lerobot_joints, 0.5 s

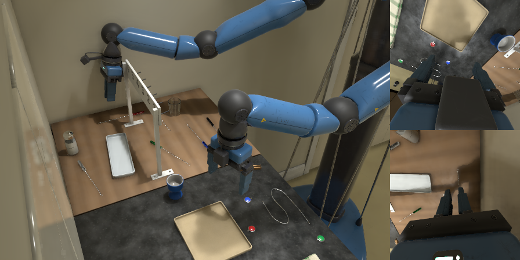R joints 42 56 49 10 -95 158, 607 -634 108, 23 2 -97, -29 -95 -9, 18. L joints -26 53 61 0 -114 26, 636 -50 139, 0 0 -100, 0 -100 0, 94. Torso joints 654. Base. Camera 1152 336 796, -56 -55 -62, -71 71 1
{"right_j1.pos": 41.7, "right_j2.pos": 55.5, "right_j3.pos": 48.7, "right_j4.pos": 9.8, "right_j5.pos": -95.0, "right_j6.pos": 157.6, "right_grip.pos": 19, "left_j1.pos": -25.5, "left_j2.pos": 52.7, "left_j3.pos": 61.3, "left_j4.pos": 0.0, "left_j5.pos": -113.9, "left_j6.pos": 25.5, "left_grip.pos": 100, "t1.pos": 654.2, "forward.pos": 0.0, "left.pos": 0.0, "turn_left.pos": 0.0}

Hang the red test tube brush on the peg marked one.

{"right_j1.pos": 41.7, "right_j2.pos": 55.9, "right_j3.pos": 49.1, "right_j4.pos": 9.8, "right_j5.pos": -95.8, "right_j6.pos": 157.7, "right_grip.pos": 19, "left_j1.pos": -25.6, "left_j2.pos": 53.0, "left_j3.pos": 61.7, "left_j4.pos": 0.0, "left_j5.pos": -114.7, "left_j6.pos": 25.6, "left_grip.pos": 100, "t1.pos": 598.6, "forward.pos": 0.0, "left.pos": 0.0, "turn_left.pos": 0.0}
